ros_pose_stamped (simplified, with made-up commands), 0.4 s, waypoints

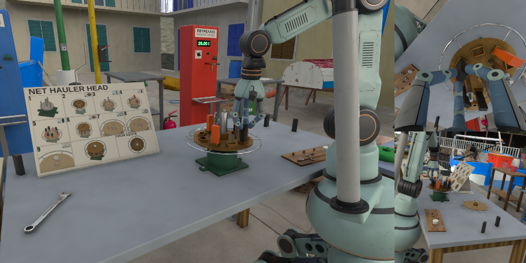R 210 221 170, 3 -2 -100, 98 19 3, 22, tips 0 -15 143, 20 7 145, -19 7 146. Base. Camera -240 896 403, 67 -67 -31, -70 -71 2
pose: {position: {x: 0.2101, y: 0.2206, z: 0.1701}, orientation: {x: 0.637, y: 0.770, z: 0.003, w: 0.019}}
gripper: {position: 0.0220}
thumb: {thumb_x: 0.0000, thumb_y: -0.0150, thumb_z: 0.1426}
index: {index_x: 0.0201, index_y: 0.0075, index_z: 0.1453}
middle: {middle_x: -0.0195, middle_y: 0.0067, middle_z: 0.1455}
base: {forward: 0.0000, left: 0.0000, turn_left: 0.000}

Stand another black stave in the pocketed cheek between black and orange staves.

pose: {position: {x: 0.2234, y: 0.2047, z: 0.2369}, orientation: {x: 0.648, y: 0.761, z: 0.004, w: 0.019}}
gripper: {position: 0.0377}
thumb: {thumb_x: 0.0000, thumb_y: -0.0262, thumb_z: 0.1459}
index: {index_x: 0.0242, index_y: 0.0121, index_z: 0.1463}
middle: {middle_x: -0.0237, middle_y: 0.0124, middle_z: 0.1465}
base: {forward: -0.0001, left: 0.0000, turn_left: 0.000}
